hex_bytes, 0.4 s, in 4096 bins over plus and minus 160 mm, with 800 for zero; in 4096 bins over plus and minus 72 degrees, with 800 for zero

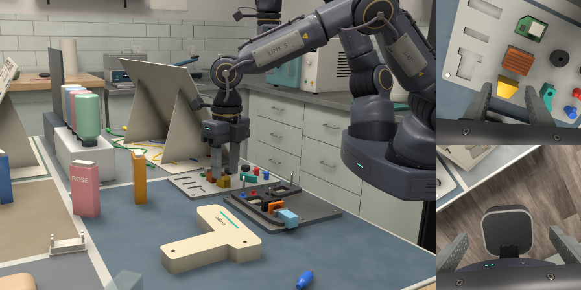R 141 94 1221, 0 100 0, -5 0 100, 110. L 22 301 901, 0 100 0, 70 0 72, 45. Base. Camera 1195, 0 26 97, 100 -2 0

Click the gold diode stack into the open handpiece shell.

8008008008008008000008007F78A4800800800A7D800800800
